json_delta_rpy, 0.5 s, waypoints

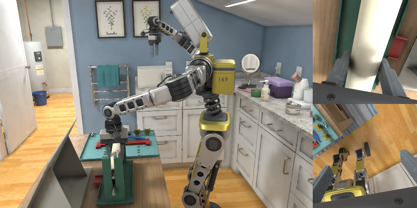R 381 -237 482, 0 0 -100, 0 -100 0, 110. L 358 509 122, 0 -1 -100, 94 34 0, 44. Base. Camera -62 1388 635, 25 -93 -28, -97 -25 -2

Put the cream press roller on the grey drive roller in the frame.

{"right": {"position": {"x": -0.3, "y": -0.5, "z": 0.0}}, "left": {"position": {"x": -0.3, "y": -1.0, "z": -3.9}, "rotation": {"roll": 0.6, "pitch": -0.2, "yaw": -0.1}, "grip": 0.54}, "base": {"forward": -0.1, "left": 0.0, "turn_left": 0.0}}
